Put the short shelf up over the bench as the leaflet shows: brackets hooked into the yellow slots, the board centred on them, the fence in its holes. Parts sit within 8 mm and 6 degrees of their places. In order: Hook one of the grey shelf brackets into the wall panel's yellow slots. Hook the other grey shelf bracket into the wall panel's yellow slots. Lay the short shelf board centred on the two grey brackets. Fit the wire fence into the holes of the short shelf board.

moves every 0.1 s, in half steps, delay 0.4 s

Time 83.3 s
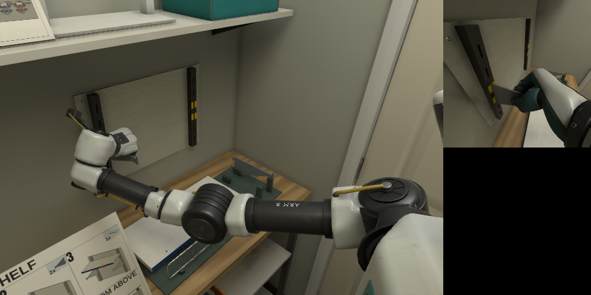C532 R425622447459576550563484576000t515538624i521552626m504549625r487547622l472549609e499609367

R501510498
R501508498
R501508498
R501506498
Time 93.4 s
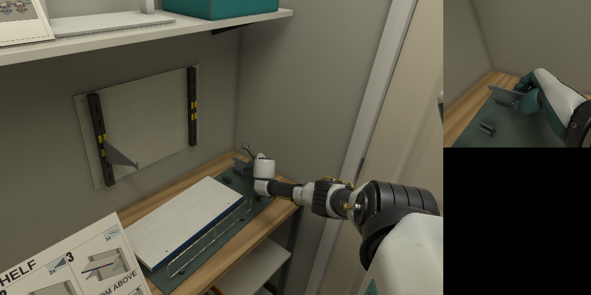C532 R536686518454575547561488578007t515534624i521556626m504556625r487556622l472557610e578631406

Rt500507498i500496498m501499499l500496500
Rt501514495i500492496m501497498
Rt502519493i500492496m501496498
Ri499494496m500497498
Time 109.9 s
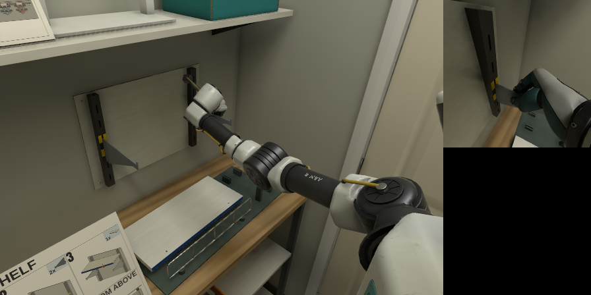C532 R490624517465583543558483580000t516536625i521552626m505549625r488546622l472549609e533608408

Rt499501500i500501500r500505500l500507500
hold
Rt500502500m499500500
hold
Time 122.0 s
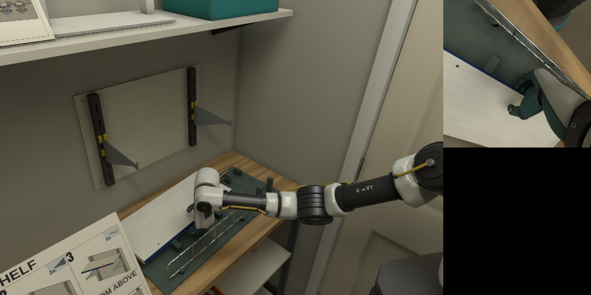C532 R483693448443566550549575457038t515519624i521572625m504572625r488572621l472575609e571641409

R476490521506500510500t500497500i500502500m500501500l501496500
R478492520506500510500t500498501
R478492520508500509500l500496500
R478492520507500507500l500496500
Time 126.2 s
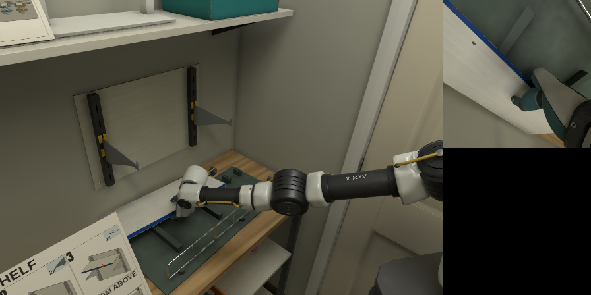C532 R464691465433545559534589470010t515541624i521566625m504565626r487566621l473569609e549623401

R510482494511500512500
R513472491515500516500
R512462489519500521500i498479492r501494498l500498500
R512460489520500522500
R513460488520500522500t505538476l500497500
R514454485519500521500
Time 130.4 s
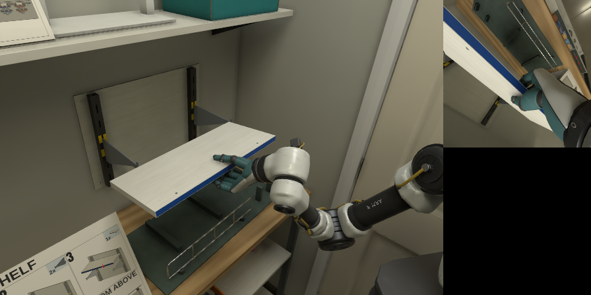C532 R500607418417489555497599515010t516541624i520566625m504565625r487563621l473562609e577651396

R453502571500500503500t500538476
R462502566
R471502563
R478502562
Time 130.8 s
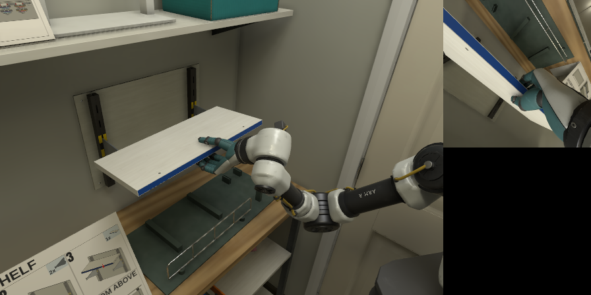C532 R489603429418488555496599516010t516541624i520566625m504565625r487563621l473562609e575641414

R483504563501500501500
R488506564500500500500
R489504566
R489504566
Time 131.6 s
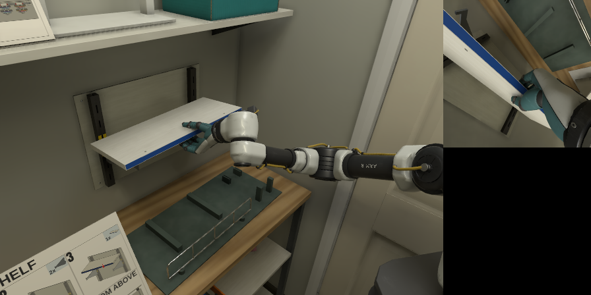C532 R477607458418489556497599515010t515541624i520566625m504566625r487564621l473562609e585619439

hold
R502492496500500503500
hold
R503492497
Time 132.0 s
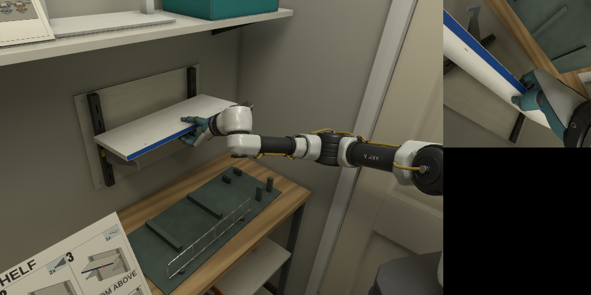C532 R475609468418489556497599515010t515541624i520566625m504566625r487564621l473562609e588613443

R501492499503500503500
hold
hold
hold
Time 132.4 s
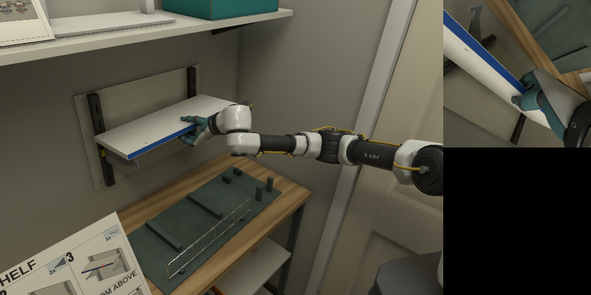C532 R475609469418490556497599514010t515541624i520566625m504566625r487564621l473562609e588612443

hold
hold
R500492494
hold
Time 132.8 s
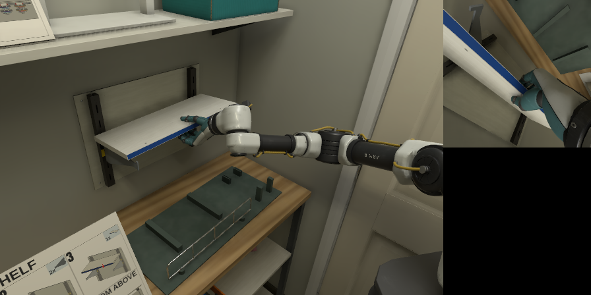C532 R475609469418489556497599515010t515541624i520566625m504566625r487564621l473562609e588613443

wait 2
R500498500501500507500
R498504504
R497510505498500507500t500538476i500480493m500485493r501495498
R496508504498500507500
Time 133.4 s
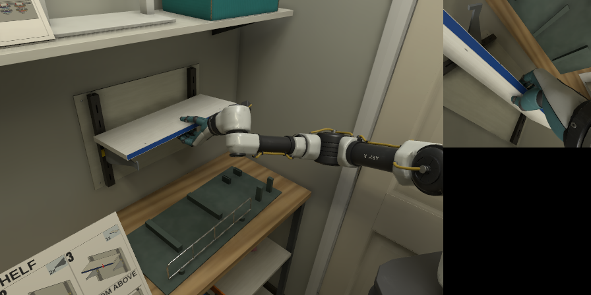C532 R475609468418489556497599515010t515541624i520566625m504566625r487564621l473562609e587614442

R497508503
R499508501501500504500
R500510500
R500512500
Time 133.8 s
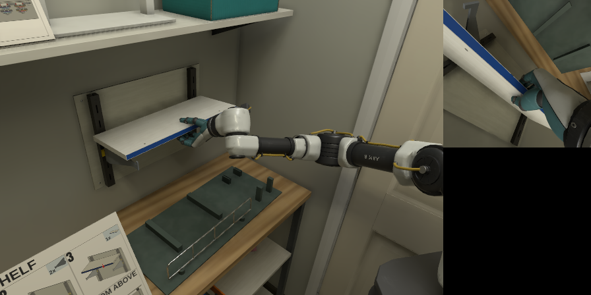C532 R474611470418488556494599513010t515541624i520566625m504566625r488564621l473562609e588615442

R500512500
R500512500
R500510500
R500508500
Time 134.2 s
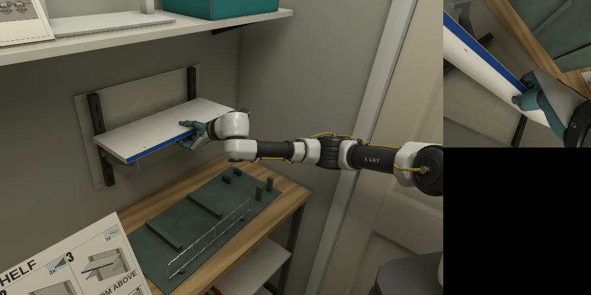C532 R474614470418487556493599513010t514541624i520566624m503566625r488564621l473562609e588618441

R500506500
hold
hold
R499496499501500501500
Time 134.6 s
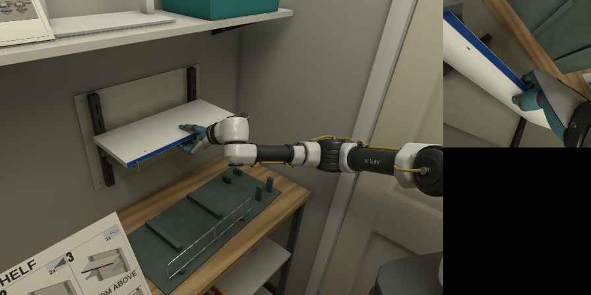C532 R474617470418486556492599514010t514541624i520566624m503565625r488564621l473563609e588619440

hold
hold
hold
R499498499499500499500t500525488i500488497m501491497r500497499
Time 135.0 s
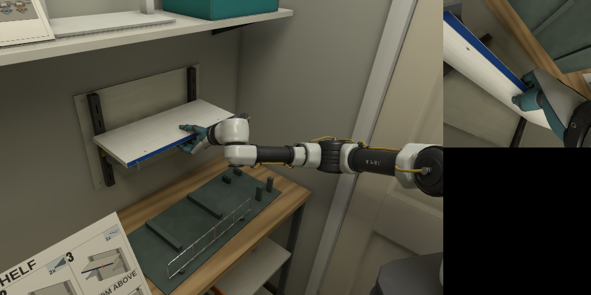C532 R474617470418485556492599514010t514541624i520566624m503565625r488564621l473562609e588619440

Rt500504499i500498500m500498500r500499500
Rt500498500i500502500m500502500r500502500l500502500
Rt500496500i500504500m500504500r500504500l500504500
Rt500489500i500508500m500508500r500507500l500509500
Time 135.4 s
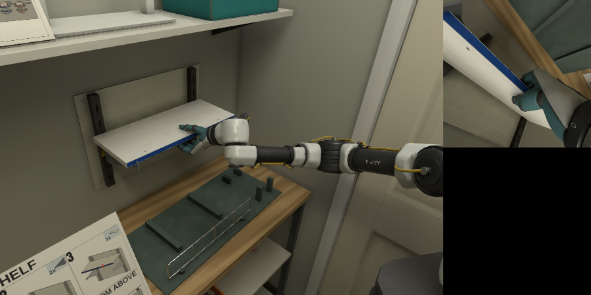C532 R474617470418485556492599514010t514541624i520566624m503565625r488564621l473562609e588619440

Rt500482500i500511500m500510500r500510500l500510500
Rt500486500i501507500m500505500r500504500
Ri501499500m501498500
Rt501498500i501493500
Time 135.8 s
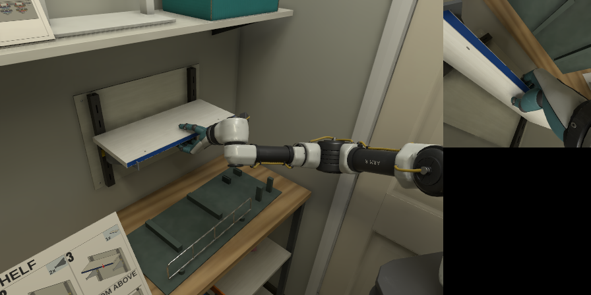C532 R473617471418486556492599514020t514536624i520571625m503570625r488568621l473567609e588620440

hold
hold
Rr500499501
hold
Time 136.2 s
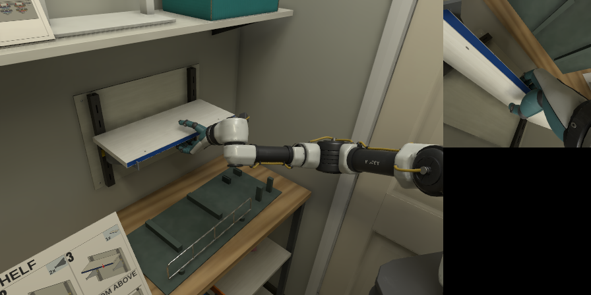C532 R473617470418486556492599514037t514522624i521574625m504573625r488573621l473574609e588620440

R503496497
hold
R505498493
R512506484499500499500
R520512469
R523508448
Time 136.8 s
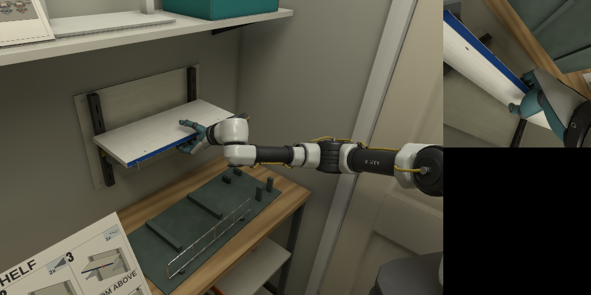C532 R473617470418486556492599514035t515522624i521571625m504572625r488572622l473574609e588619440

R520504429
R518502415
R516506416494504505500t500504500i500497500m500495500r500494500l500496500
R514516431479512516500
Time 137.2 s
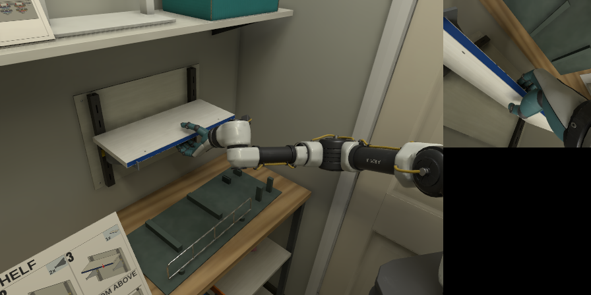C532 R476619466418487556493599513035t515522624i521571625m504572625r488572622l473574609e591619442

R513526451463522528500t500504500m500495500r500494500l500496500
R512536465451530538500t500504500i500497500m500496500l500495500
R513542470442534546500
R515546468436538549500t500503500i500497500
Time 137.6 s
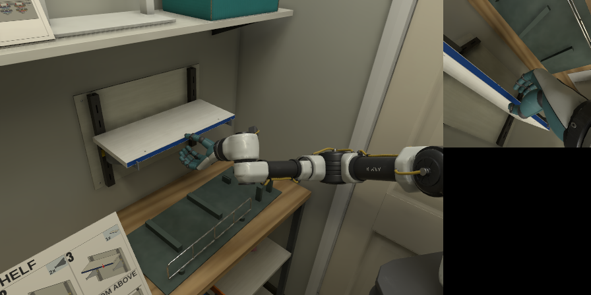C532 R480621450420487558490599510031t515523624i521569625m504569625r488569622l473572609e589632432

R518548466433540551500t500501500i500501500
R518548466430542551500t501512497i499495499m500496499
R516548467433540551500t500501500i500501500m500499500
R517548468433542551500t501512497i500494499m500497499
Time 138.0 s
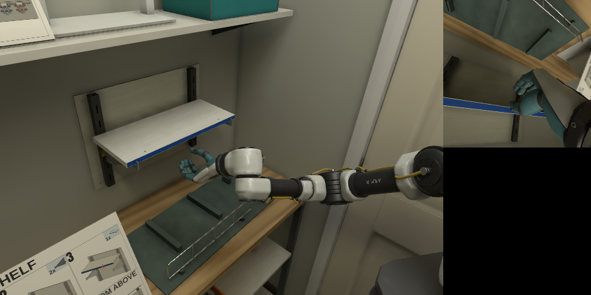C532 R483630444437492578462590479022t515528624i521566625m504564625r488565622l473567609e590641423

R519550470433542551500t499497501i500502501m500501500
R519550470432542550500t500508498i500496499m500498499
R520550469433542551500t499493502i500501501m500502501
R522552470433544551500
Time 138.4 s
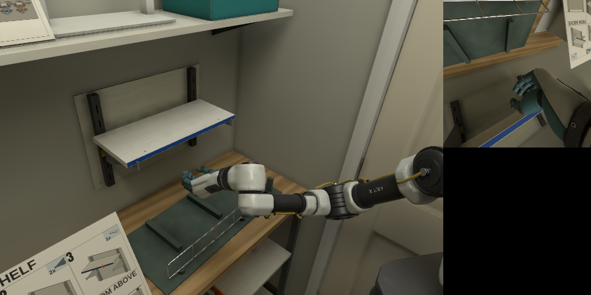C532 R487641438462515591426554460015t516534623i521564624m504562625r488565622l473566609e593648417

R523554472433542551500
R526556472433542551500
R526554472435542550500
R524554473438540547500
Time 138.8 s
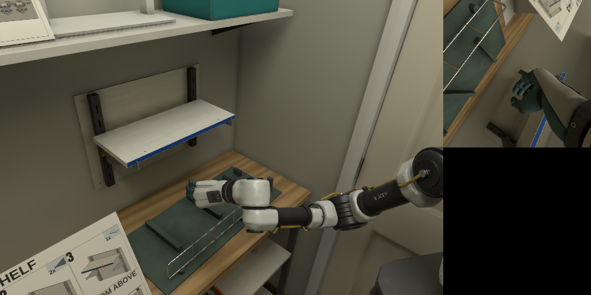C532 R492653432478548585404505472012t515535623i521562625m504562625r488565622l473566609e599652412

R523550474442536543500
R520542480450530537500
R515532484461524529500
R511522488475518520500
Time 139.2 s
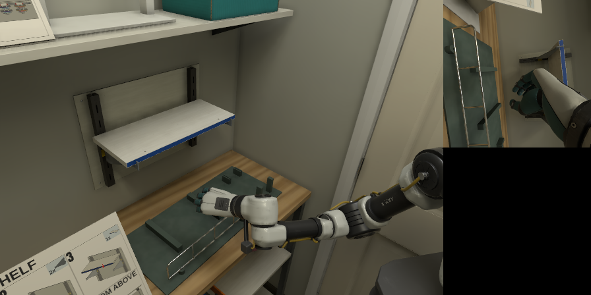C532 R497666426478575562406466508018t515531624i521563625m504563625r488565622l473566609e608655409

R506514492484510512500
R503504495
R501498499499502501500
hold
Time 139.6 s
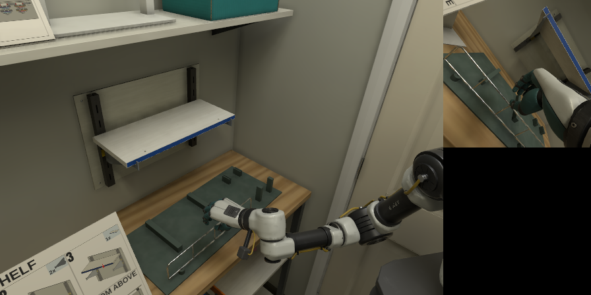C532 R501675422469586541421452539018t515530624i521563625m504563625r488565622l473566609e614657406

R500498497
hold
hold
hold
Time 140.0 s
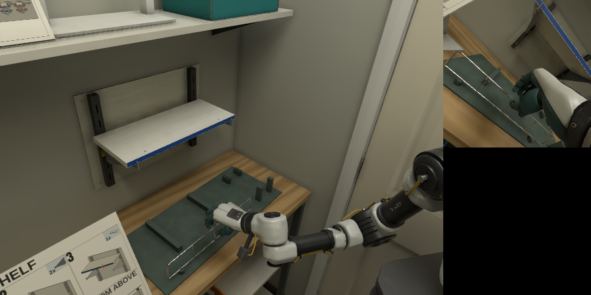C532 R501676421467586537425452545018t515530624i521563625m504563625r488565622l473566609e614657406

hold
hold
R497498500
R497500500
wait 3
R497508503
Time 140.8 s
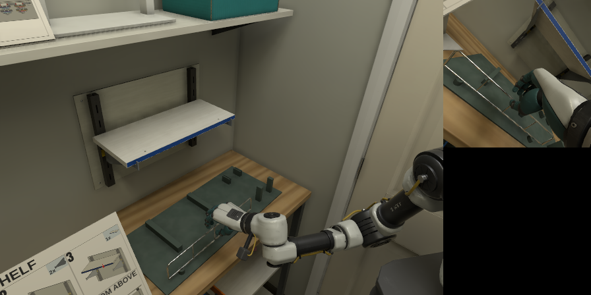C532 R501677421467586538425452545018t515530624i521563625m504563625r488565622l473566609e614657406

R494518508
R489526512
R489526512
R491526511
R492522509
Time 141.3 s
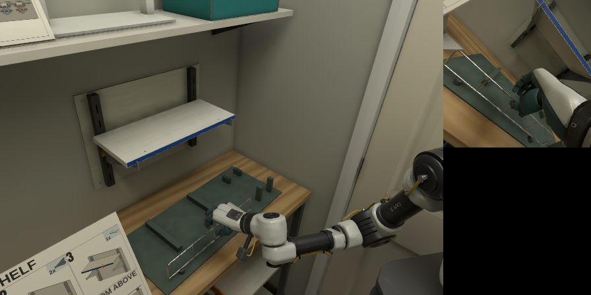C532 R501678422467586538425452545018t515530624i521563625m504563625r488565622l473566609e614657406

R496512504500498500500
hold
hold
Rt500505500i500495500m500495500r500494500l500495500
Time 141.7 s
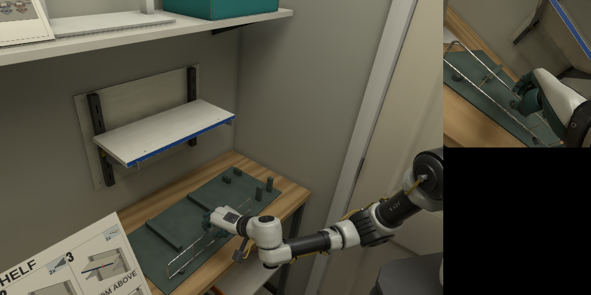C532 R499684425467586538425452545018t515530624i521563625m504563625r488565622l473566609e613657406

hold
Rt500505500i500495500m500495500r500494499l500495500
Rt500504500i500495500m500495500r500494499l500495500
Rt500504500i500495500m500495500r500494500l500495500
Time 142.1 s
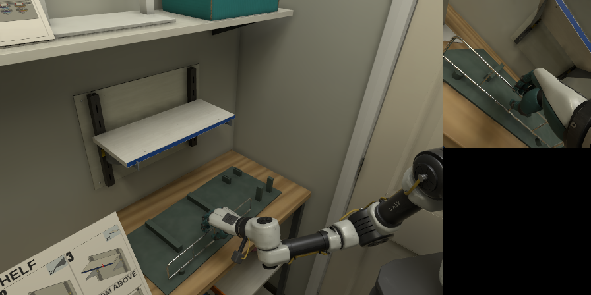C532 R498685425466587537424452544018t515531624i521563625m504563625r488564622l473566609e613657406

Rt500504500i500494500m500495500l500495500
Rt500504500i500494500m500495500r500496500l500494500
Rt500505500
Rt500506498i499496498m500498499
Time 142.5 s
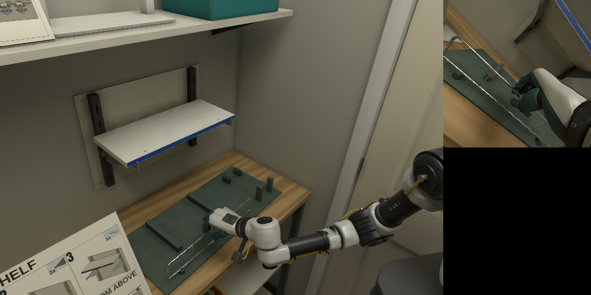C532 R498685425466587537424452544005t515537624i521557626m504557626r488556621l473559609e613657406

Rt502519492i499489495m500495497r500495500l500495500
Rt504531485i498482492m500491496r500499500l499500500
Rt507541474i497475487m501488494l500501500
Ri497474487m501488494r500498500l500498500
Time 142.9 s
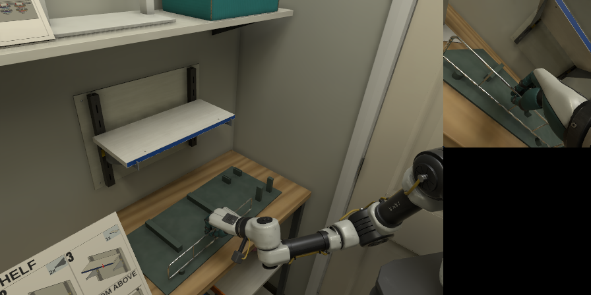C532 R498685425466587537424452544000t515541625i521552626m504551626r488551622l473553610e613657406

Ri496473486
hold
Ri496471485l501497498
R499494499
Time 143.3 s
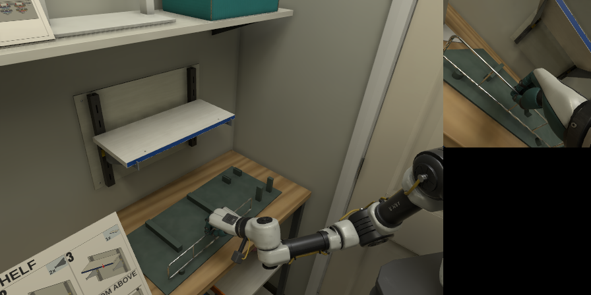C532 R498686425467587537424452544000t515548622i522552626m503546624r488550621l473552610e613657406

hold
hold
R500496497l502499500
hold
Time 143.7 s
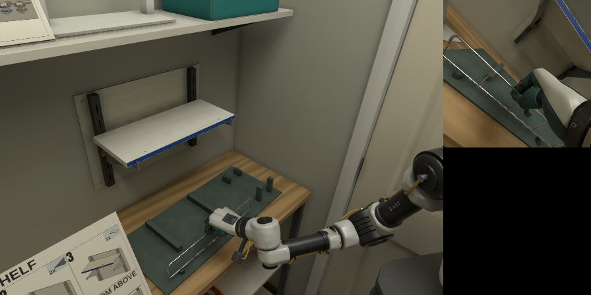C532 R498685425466587537424452544000t516548622i522553626m506546624r487547622l472549609e613657406

hold
R500482497503500497500l501498499
R499468496506500495500
R499456496507500493500
R500452497506500495500i496470484
R500450497
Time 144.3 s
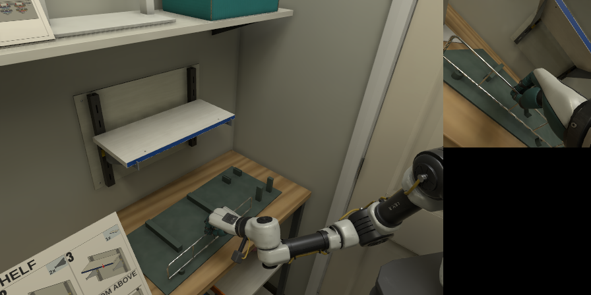C532 R498685425467587537424452544000t516548622i522553626m506546624r487547622l473550610e613657407

R500456497
R500474497l499500500
R500488497r502494497
Rl500499500
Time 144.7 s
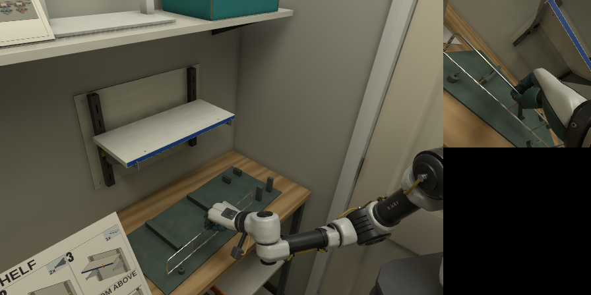C532 R498677425470586541422453542000t516548622i522553626m506546624r487547622l473549609e610656408

Rr501495497
Ri496470484r500498499
hold
hold
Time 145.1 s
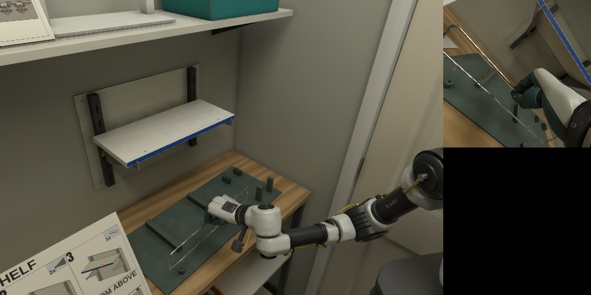C532 R498673425470586541422453542000t516548622i522553626m506546624r488546621l473549609e610655409

hold
hold
R501498499
hold
